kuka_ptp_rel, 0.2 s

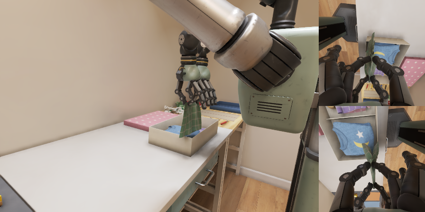R joints 135 24 -101 135 -59 32 28, 327 -31 235, 0 10 -99, -100 0 0, 0, tips 0 -11 145, 23 77 145, 0 5 147, -23 78 145. L joints 128 30 -94 137 -68 31 24, 329 57 237, 0 -11 -99, 100 0 0, 0, tips 0 10 145, 23 -78 145, 0 -8 145, -23 -78 145. Torso joints 649. Base. Camera 37 703 352, 54 -82 -19, -83 -56 5

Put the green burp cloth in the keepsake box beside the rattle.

R: PTP_REL {A1 -0.02, A2 -0.09, A3 -0.02, A4 -0.10, A5 0.00, A6 0.01, A7 -0.03}
L: PTP_REL {A1 -0.02, A2 0.09, A3 -0.04, A4 0.00, A5 -0.01, A6 -0.01, A7 -0.10}
SET_base({forward -14.3, left -61.2, turn_left -0.06})
